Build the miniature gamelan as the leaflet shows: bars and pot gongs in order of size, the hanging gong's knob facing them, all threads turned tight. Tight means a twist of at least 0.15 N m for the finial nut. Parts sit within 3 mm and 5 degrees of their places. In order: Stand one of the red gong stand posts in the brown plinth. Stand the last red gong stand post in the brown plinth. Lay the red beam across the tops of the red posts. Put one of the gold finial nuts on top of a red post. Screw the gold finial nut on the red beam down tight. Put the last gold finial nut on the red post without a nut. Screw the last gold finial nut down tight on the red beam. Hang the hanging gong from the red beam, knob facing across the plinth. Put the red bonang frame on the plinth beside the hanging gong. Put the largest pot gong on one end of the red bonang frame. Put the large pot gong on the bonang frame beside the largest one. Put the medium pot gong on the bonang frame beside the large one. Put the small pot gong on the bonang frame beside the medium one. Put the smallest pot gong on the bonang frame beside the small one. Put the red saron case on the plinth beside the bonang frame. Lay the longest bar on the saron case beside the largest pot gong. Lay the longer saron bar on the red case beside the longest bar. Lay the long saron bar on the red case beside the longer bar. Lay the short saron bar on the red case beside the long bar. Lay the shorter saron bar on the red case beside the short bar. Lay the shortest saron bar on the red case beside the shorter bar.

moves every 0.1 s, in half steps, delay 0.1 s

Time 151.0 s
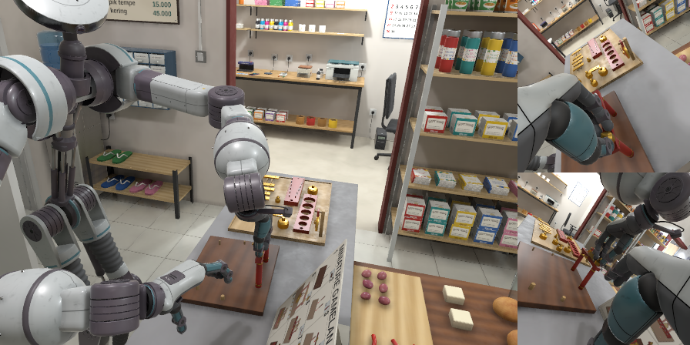C524 R476656415532588535559452565119t521486652i530630654m506630654e339637397 L509649461500600500482500402009t522456653i533427654m509427655e480574541

Lt501491497i499503499m499505497
Lt501487496i499505498m499507497
L500508500500514500500t501486495i499505498m500508496
L499514502500532500500t501490497i500503499m500507497
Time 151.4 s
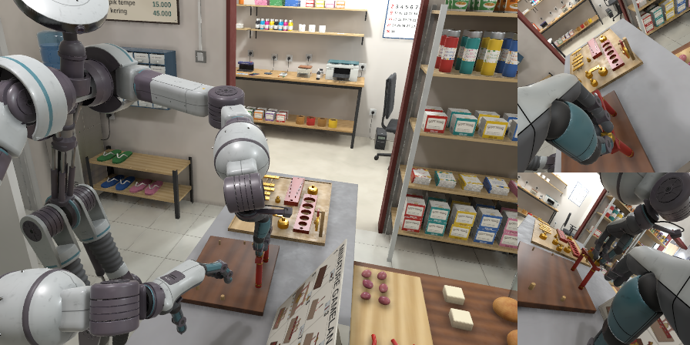C524 R476656415532588535559452565119t521486652i530630654m506630654e339637397 L509649461500600500478500402005t522454652i533430653m509427654e480573541

L499514502500560500500t501488496i500503499m500509496
L501512503499586502500t500485495i499505499m499510496
L502512501499600502500t500482494i499506498m499510496
L502512501500604500500t500481492i498507497m499511495
